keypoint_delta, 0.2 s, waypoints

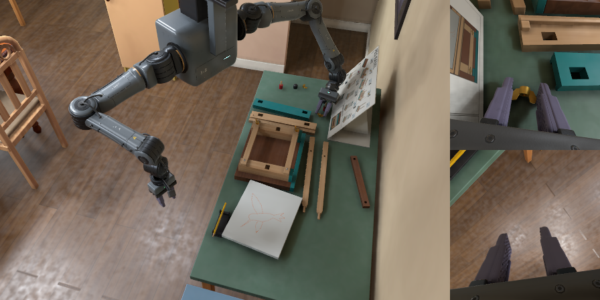R -255 1292 878, 6 100 -2, -71 3 -70, 42. L 462 1444 1500, -40 64 -65, -85 1 53, 34. Base. Camera 1464, -2 75 66, 100 2 0

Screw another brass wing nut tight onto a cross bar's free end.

R500500500 L500471499527500483469500519 B500500500
